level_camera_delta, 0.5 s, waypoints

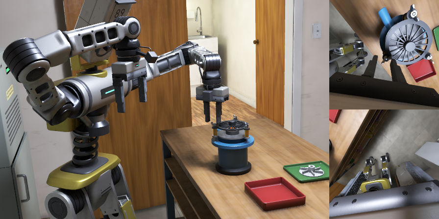R -108 274 1146, 0 100 0, -44 0 -90, 110. L 151 433 1478, 0 100 0, 82 0 -57, 34. Base. Camera 1497, -2 25 97, 100 6 0

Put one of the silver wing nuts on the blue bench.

R500500500 L505511496500582500466 B500500500
